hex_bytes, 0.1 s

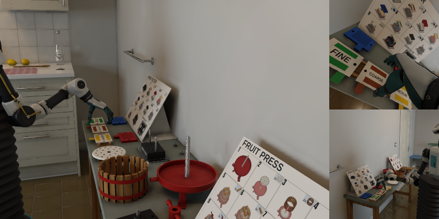R -338 534 1644, 0 100 0, 95 0 31, 93, tips 15 -7 124, 21 101 126, 4 101 125, -12 102 122, -28 101 104. Base. Camera 596, 0 27 96, 100 -1 0

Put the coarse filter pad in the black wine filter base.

8077F483880080080007B800800800800800800800800800800800800800800800800800800
